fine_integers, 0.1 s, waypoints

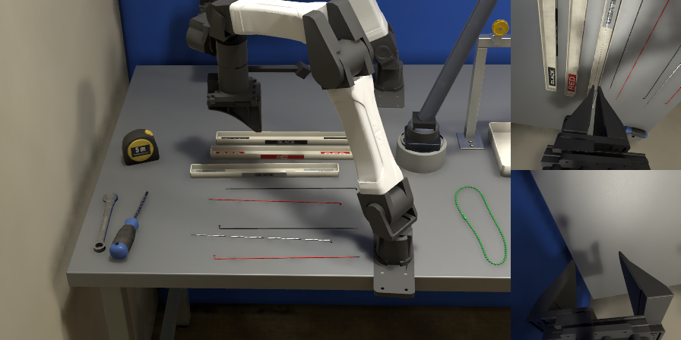R 397 -294 121, -2 2 -100, 0 100 2, 75. L 324 69 113, 0 -2 -100, -9 100 -2, 7. Camera 146 1461 1015, 11 -81 -58, -99 -11 -3
39734,-29404,12126,-32,-31184,-282,7500,32433,6913,11346,-1378,31361,-264,700

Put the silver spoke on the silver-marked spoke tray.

39734,-29401,12125,-31,-31184,-282,7500,32157,7112,11393,-1377,31361,-264,787
